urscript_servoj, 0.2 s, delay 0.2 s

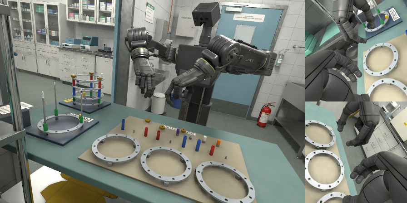R joints 104 13 -105 50 121 -55 -23, 676 -24 232, 0 0 -100, 60 80 0, 30, tips 12 18 105, 20 61 105, 5 61 105, -8 34 56, -17 33 50. L joints 98 23 -92 52 112 -62 -29, 679 100 229, 0 -1 -100, -58 82 -1, 30, tips 13 -18 104, 20 -61 105, 5 -61 105, -8 -34 55, -18 -33 50. Torso joints 738. Base. Camera 1177 254 400, -85 -42 -33, -48 87 13
servoj([1.8152, 0.2296, -1.8399, 0.8751, 2.1191, -0.9538, -0.3937]) # right
rq_move(160) # right
set_thumb([0.012, 0.018, 0.105]) # right
set_index([0.020, 0.061, 0.105]) # right
set_middle([0.005, 0.061, 0.105]) # right
set_ring([-0.008, 0.034, 0.056]) # right
set_little([-0.017, 0.033, 0.050]) # right
servoj([1.7080, 0.4046, -1.5980, 0.9106, 1.9593, -1.0850, -0.5065]) # left
rq_move(160) # left
set_thumb([0.013, -0.018, 0.104]) # left
set_index([0.020, -0.061, 0.105]) # left
set_middle([0.005, -0.061, 0.105]) # left
set_ring([-0.008, -0.034, 0.055]) # left
set_little([-0.018, -0.033, 0.050]) # left
set_torso([0.738])
set_base([0.000, 0.000, 0.0000])

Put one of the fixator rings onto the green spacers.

servoj([1.8150, 0.2323, -1.8395, 0.8766, 2.1193, -0.9535, -0.3949]) # right
rq_move(162) # right
set_index([0.020, 0.060, 0.105]) # right
set_middle([0.005, 0.060, 0.105]) # right
servoj([1.7085, 0.4024, -1.5986, 0.9095, 1.9587, -1.0848, -0.5053]) # left
set_index([0.020, -0.060, 0.105]) # left
set_base([-0.018, 0.108, 0.0419])
